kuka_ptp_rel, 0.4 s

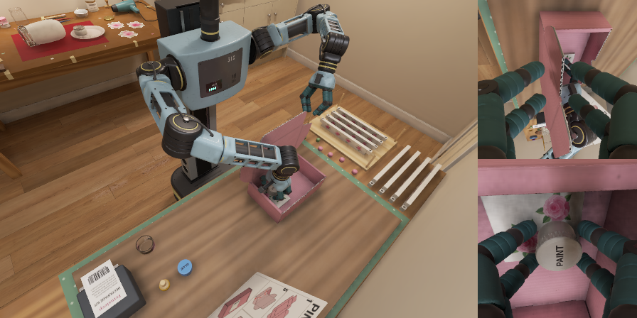R joints 93 19 -110 77 -73 71 54, 499 -47 43, -12 12 -99, -99 0 12, 36, tips 19 -26 131, 19 26 131, -19 26 131, -19 -26 131. L joints 141 73 -125 126 -64 64 52, 421 183 255, 25 -44 -87, 97 11 22, 23, tips 19 20 131, 19 -19 131, -19 -20 131, -19 20 131. Torso joints 619. Base. Camera 741 -487 782, -45 45 -77, 65 76 6

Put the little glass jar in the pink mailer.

R: PTP_REL {A1 2.06, A2 0.68, A3 1.03, A4 1.13, A5 1.04, A6 1.97, A7 0.50}
R: GRIP(38.7)
R: SET_index({index_x 0.0, index_y -3.0, index_z 0.0})
R: SET_middle({middle_x 0.0, middle_y -3.0, middle_z 0.1})
R: SET_ring({ring_x 0.0, ring_y 2.5, ring_z 0.1})
L: GRIP(23.5)
